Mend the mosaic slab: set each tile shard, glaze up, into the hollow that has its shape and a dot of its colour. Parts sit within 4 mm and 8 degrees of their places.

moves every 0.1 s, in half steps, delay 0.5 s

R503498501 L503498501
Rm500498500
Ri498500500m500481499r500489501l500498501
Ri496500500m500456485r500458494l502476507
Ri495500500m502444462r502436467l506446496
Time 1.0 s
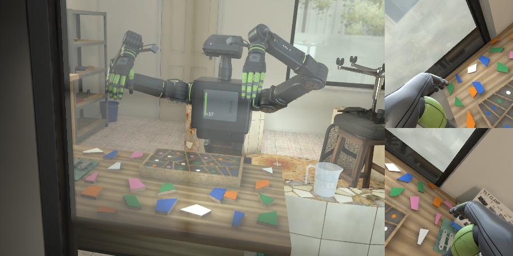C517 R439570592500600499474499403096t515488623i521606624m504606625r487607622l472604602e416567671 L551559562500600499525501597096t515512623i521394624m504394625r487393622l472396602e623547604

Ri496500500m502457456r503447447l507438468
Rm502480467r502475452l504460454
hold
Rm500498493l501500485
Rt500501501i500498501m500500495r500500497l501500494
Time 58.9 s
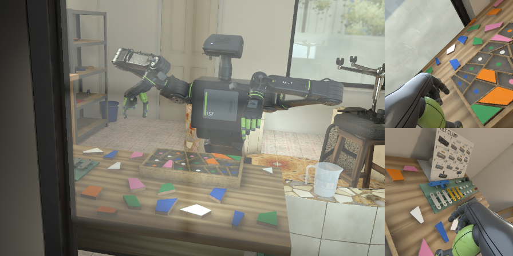C517 R447594602500600499405500469039t515509625i515584626m507543574r490540566l479539560e424547671 L557603586500600499534501594039t515490624i514416625m506456574r490460566l478461559e642564607

R504584522500514500500e497532475 L590454521500478500500
R503558514500508500500e499524481 L578468519499480498500
R501538508500506500500e499518487 L564482516499484498500
R500518504e500506496 L543496511501490497500
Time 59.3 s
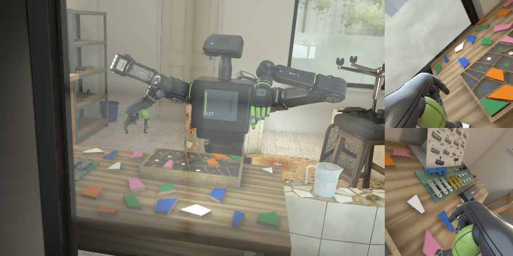C517 R448614607500600499402500482039t515509625i515584626m507543574r490540566l479539560e422553668 L567591588500600499526501597039t515490624i514416625m506456574r490460566l478461559e648562614

L524504508502494499500
L510504505
hold
hold
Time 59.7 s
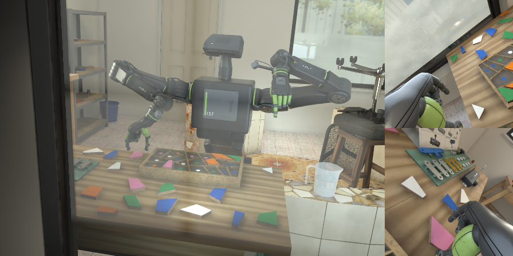C517 R448633612500600500400500493039t515509625i515584626m507543574r490540566l479539560e422560663 L586581592500600498510502599039t515490624i514416625m506456574r490460566l478461559e658564624

hold
hold
hold
L498498501
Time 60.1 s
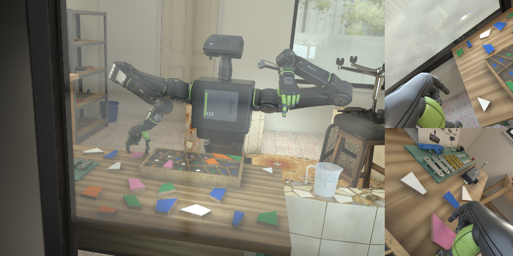C517 R448635612500600500400500494039t515509625i515584626m507543574r490540566l479539560e422561662 L593582594500600499505501600039t515490624i514416625m506456574r490460566l478461559e661567628

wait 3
R498512501t500504500i500497500
R498522501
R498518501i500497500
Rt500503500i500496500
Rt500503500i500496500
Rt500503500i500495500
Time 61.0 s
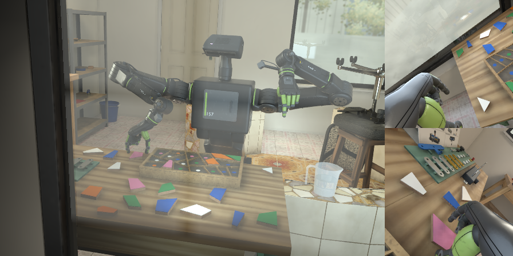C517 R448635612500600500400500494039t515509625i515584626m507543574r490540566l479539560e422561662 L592582594500600499505501600039t515490624i514416625m506456574r490460566l478461559e661567628

Rt500504500i500495500
Rt500504500i500494500
Rt500504500i500493500
Rt500501499i500497499
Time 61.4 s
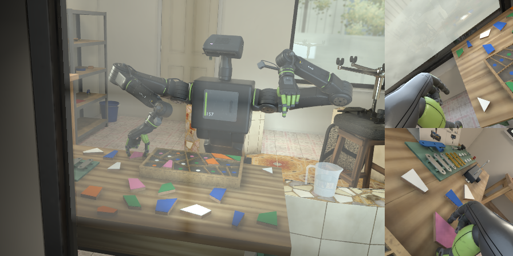C517 R448639612500600500400500494034t515513625i515581626m507543574r490540566l479539560e422563661 L592582594500600499505501600039t515490624i514416625m506456574r490460566l478461559e661567628

Rt501506499i501494499r500500499l500500499
Rt501511498i501490498m500500497r500500497l500500497
Rt501513498i501488498l501500497
R501496502m500500497r500500497
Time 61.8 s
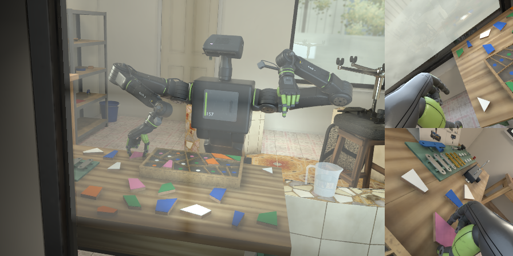C517 R448639612500600500400500494027t515516625i515575626m507543574r490540566l479539560e422563661 L592582594500600499505501600039t515490624i514416625m506456574r490460566l478461559e661567628

R503480501t500513498i501488497m500500497r500500497l501501498
R504458500500498500500m500500497l500500498
R512428498m500500497r500500497l500500498
R526404494500498500500t501512498i502488498m500500497r500500497l500500498e513452510
R545394489500496500500e528442495
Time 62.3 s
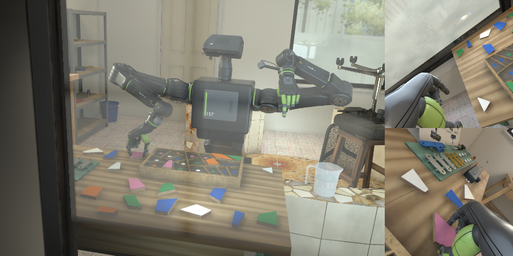C517 R448639612500600500400500494026t515517624i515573626m507543572r490540564l479539558e422563661 L592582594500600499505501600039t515490624i514416625m506456574r490460566l478461559e661567628

R565396485500494500500m500500497r500501497l500501498e547428484
R586410479500492500500e568420470
R600426476500490500500e588414466
R609448473500488500500m500501498r499501499l500501499e595430457
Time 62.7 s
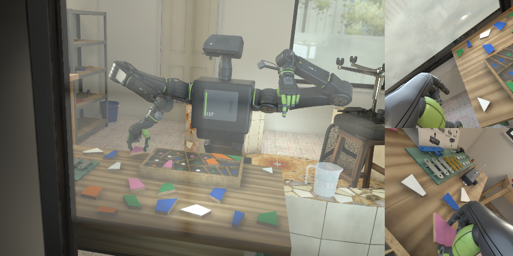C517 R449633612500600500400500494025t515517624i514573625m507543568r490540561l479539555e422559663 L592582594500600499505501600039t515490624i514416625m506456574r490460566l478461559e661567628

R616468472500488500500e592458445
R618498472499488498500e591482435
R614526473499488498500m500501499r500501499l500501499
R600556476499490498500
